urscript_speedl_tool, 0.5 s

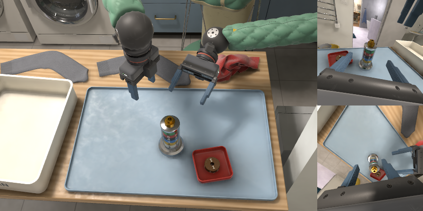R -88 758 604, 0 100 0, 59 0 81, 66. L 38 864 653, -48 26 -84, -87 0 50, 99. Camera 1023, -5 82 58, 100 6 0

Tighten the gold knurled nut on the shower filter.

speedl(in_tool([0.008, -0.002, -0.002, 0.00, 0.00, -0.03]), a=5) # right
rq_move(103) # right
speedl(in_tool([0.004, -0.002, -0.008, 0.00, 0.00, 0.00]), a=5) # left
rq_move(25) # left
